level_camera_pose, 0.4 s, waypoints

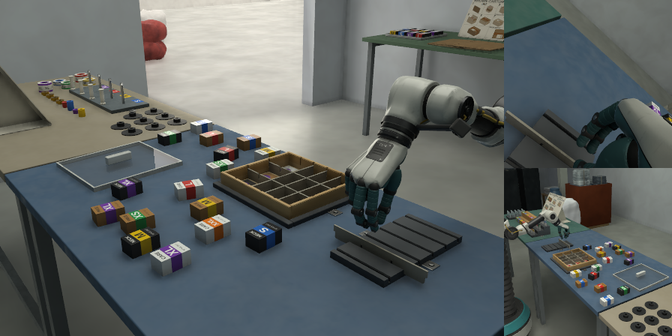R 207 422 790, -1 100 0, -75 -1 -66, 13, tips 15 33 125, 24 61 125, 6 61 125, -10 40 66, -22 39 60. Base. Camera 499, -1 38 93, 100 2 0
R552606447499600500425499434013t500500500i500500500m500500500r500500500l500500500 B500500500

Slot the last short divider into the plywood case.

R553606445499600500429499430013i499500500
